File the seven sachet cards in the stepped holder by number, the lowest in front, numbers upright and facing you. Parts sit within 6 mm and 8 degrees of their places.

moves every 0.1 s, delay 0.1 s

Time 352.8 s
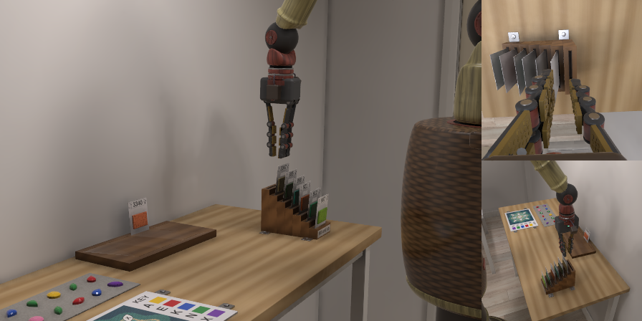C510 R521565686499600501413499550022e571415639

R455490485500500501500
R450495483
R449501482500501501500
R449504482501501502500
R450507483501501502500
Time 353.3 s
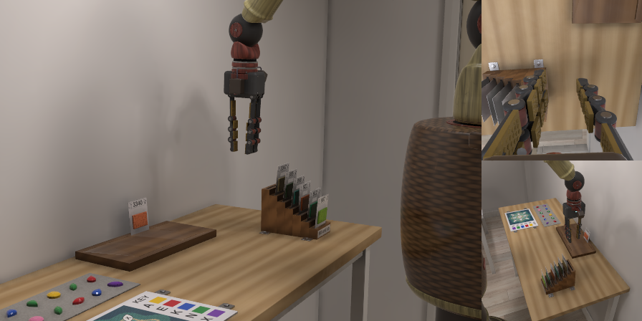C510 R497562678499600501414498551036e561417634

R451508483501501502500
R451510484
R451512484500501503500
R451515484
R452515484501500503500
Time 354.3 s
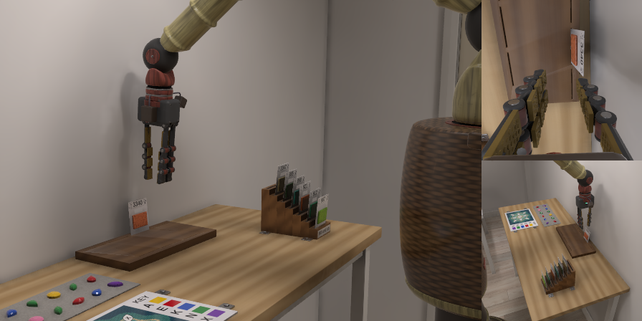C510 R446579662496600504415494553036e532446626

R483517495500500502500
R493509499
Re494507502
hold
hold
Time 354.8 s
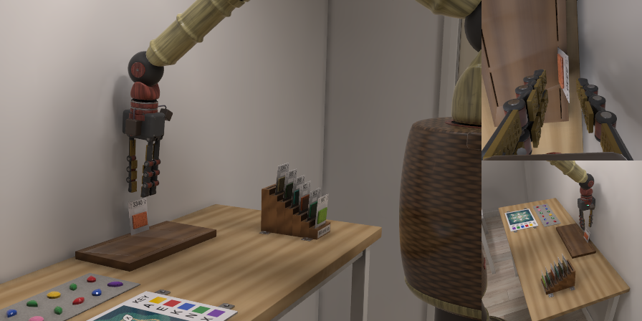C510 R439585660494600504415493553036e526456625

R501505500
R501511500500501501500
R502517500
R502516500500500501464
R504513499
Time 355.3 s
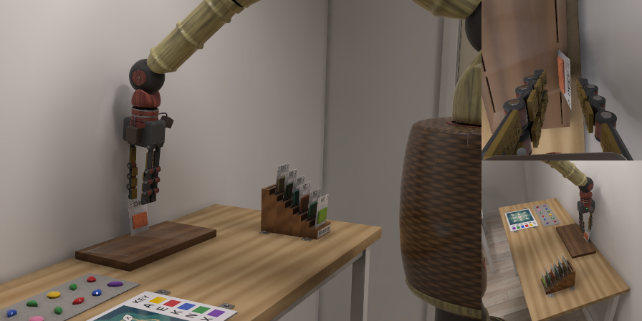C510 R439591659493600504416492554036e525458626

R504507499
R504501499
hold
hold
hold
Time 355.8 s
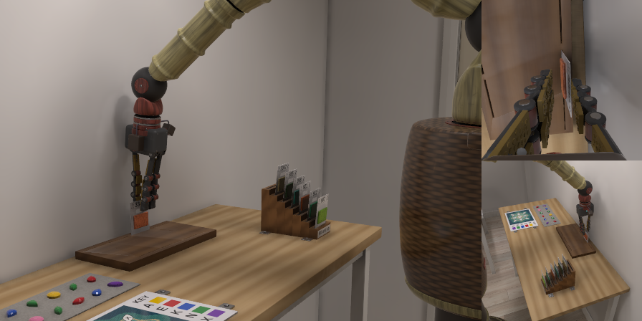C510 R440594659493600504416492553016e525460626

hold
hold
hold
hold
hold
R503497500
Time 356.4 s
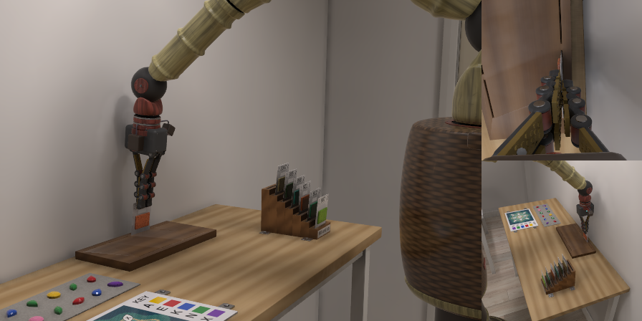C510 R440594659493600504416492553000e525460626

hold
hold
hold
R503489500
R504479500
R509470501
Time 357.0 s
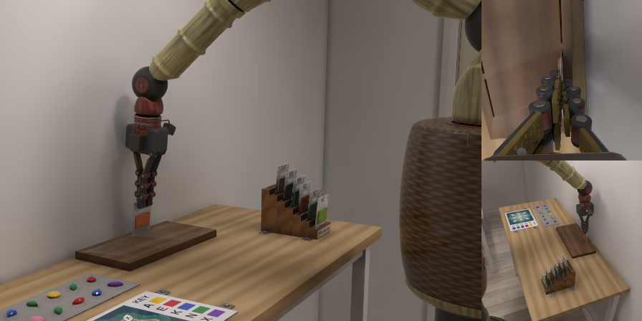C510 R441593659493600504416492553000e525459626

R517470503
R529470509499500499500
R540471515499499498500
R548473519499499498500
R552476520499499498500
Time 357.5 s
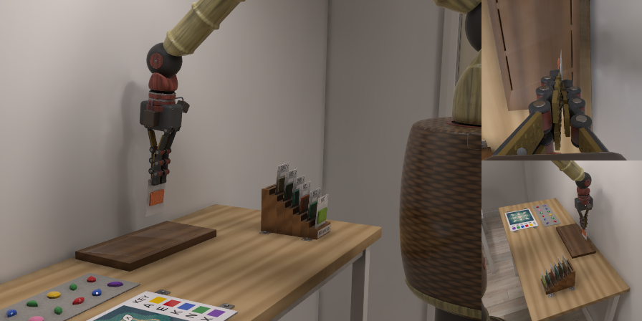C510 R451579662493600504416492553000e533443627

R553479521499499497500
R554482521499499497500
R554484521499499497500
R555486521499499497500
R555486522
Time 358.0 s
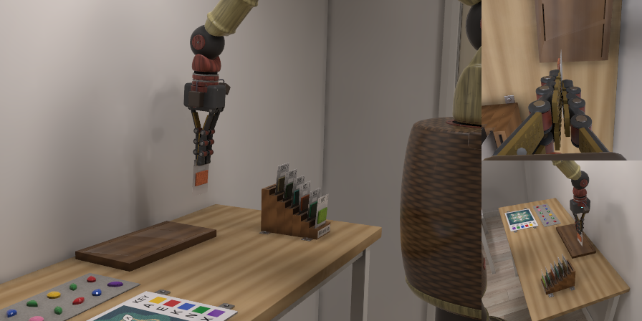C510 R477569673496600502414495552000e548427632

R556488522499499498500
R555489522499499497500
R554491522499499497500
R550493521499499498500
R544495518499499498500
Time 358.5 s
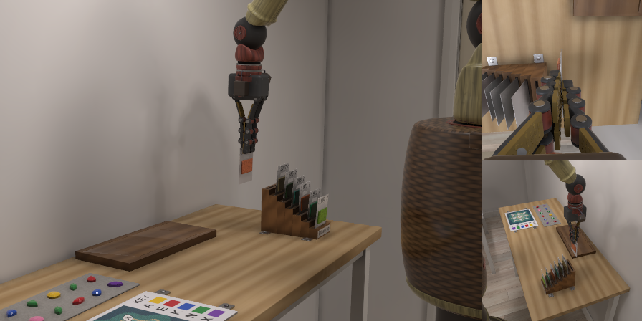C510 R505563684499600500414499550000e563417637

R534499514
R522502509
R511502504
hold
hold
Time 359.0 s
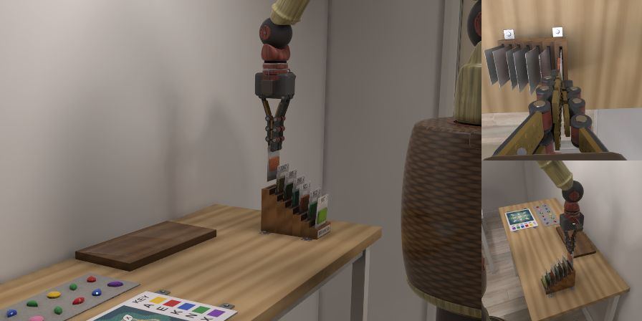C510 R520563690500600499413501550000e570415641

hold
hold
hold
R501499499
hold
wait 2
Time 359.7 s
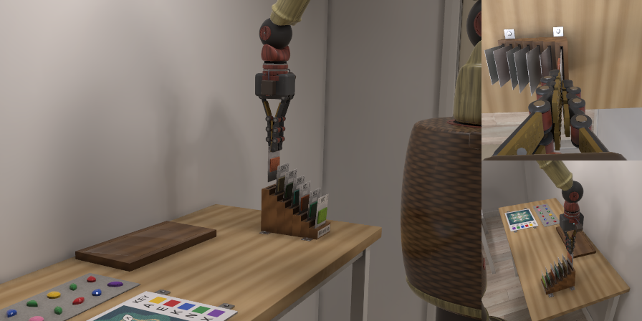C510 R520564690501600499413501550000e570415641

R501503499
R501508499501500501500
R501511499
R501511500
R501510500
R501509500500500500510
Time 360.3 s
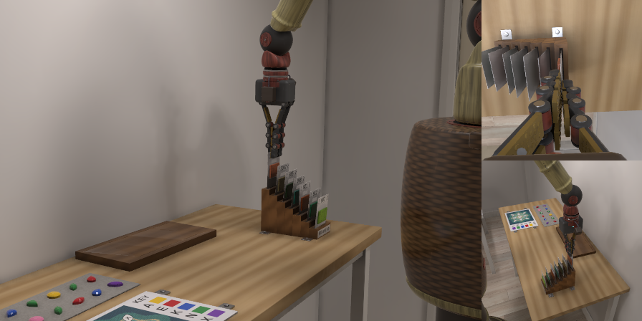C510 R520568690500600500413500550000e568417642

R501506500500500500509
R501504500
hold
R501499499
hold
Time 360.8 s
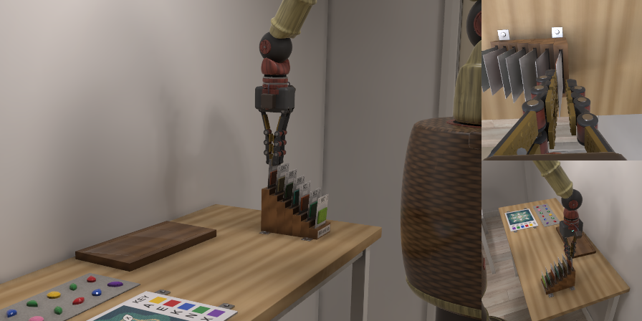C510 R520572690500600500413500550013e567420643

hold
hold
hold
hold
hold
R501490500
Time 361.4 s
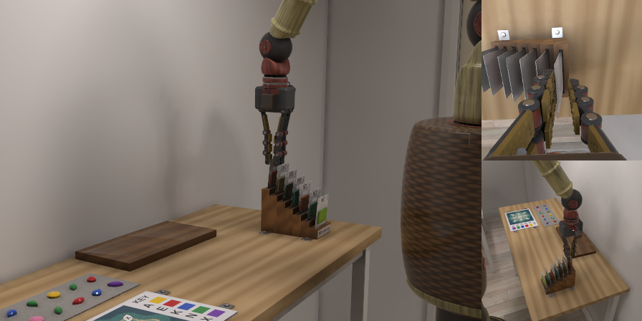C510 R520572690500600500413500550015e567420643

R502480499500500500540
R502467499500500500540
R505461497500500500540
R508456496500500500540
R513456493500500500540
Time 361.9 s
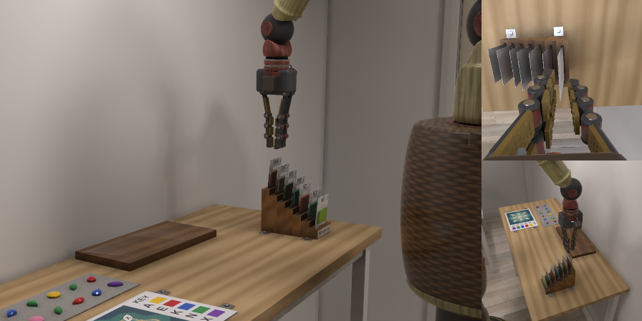C510 R520559689500600500413500550015e571413639

R520460489500500500540
R526466486500500500540
R531474483499500500540
R532481483499500499540
R528489485499500499540
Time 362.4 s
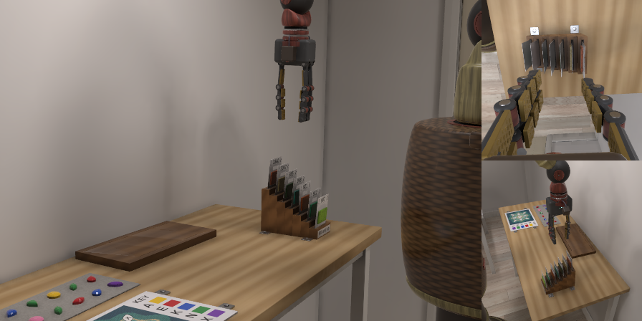C510 R532541683499600500413499550053e584399628

R521493488500500499535
R512497493
R505498497
hold
hold
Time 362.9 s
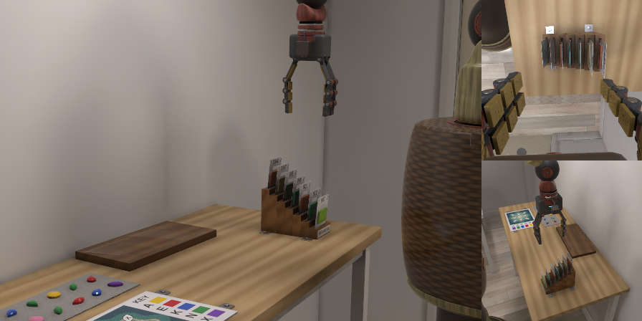C510 R539539679500600501413500550092e590395623

hold
hold
hold
hold
hold
hold
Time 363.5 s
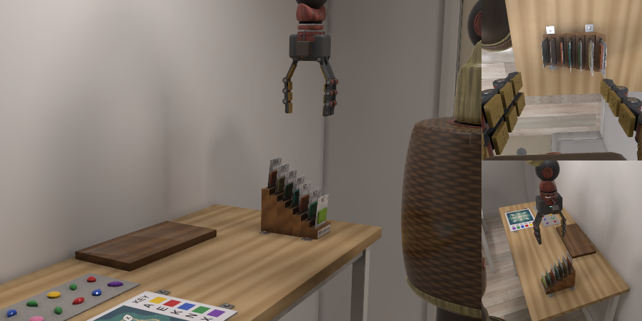C510 R539539679500600500413500550092e590395623

hold
hold
hold
hold
hold
Re496500504
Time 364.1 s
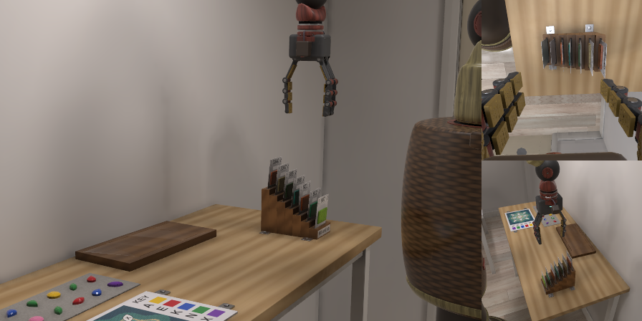C510 R539539679500600500413500550092e590395623

done
